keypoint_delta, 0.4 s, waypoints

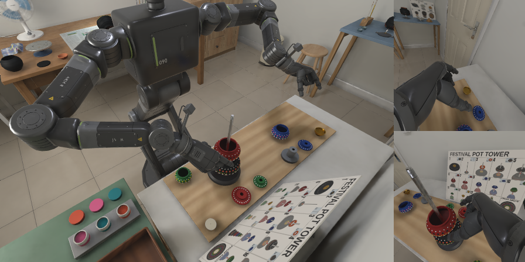R 71 559 411, 48 74 47, 70 0 -71, 59, tips 15 -3 124, 15 97 126, 6 44 74, -10 41 66, -22 40 59. L 480 519 724, 34 67 -66, -89 0 -46, 64, tips 15 7 124, 15 -100 125, 6 -44 74, -10 -40 66, -21 -39 60. Base. Camera 1515, 0 73 68, 100 1 0

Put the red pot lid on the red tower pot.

R607610399423510497458510548t500500500i500500500m500500500r500500500l500500500 L501501499504499503496499499t500500500i500500500m500500500r500501499l500500499 B500500500
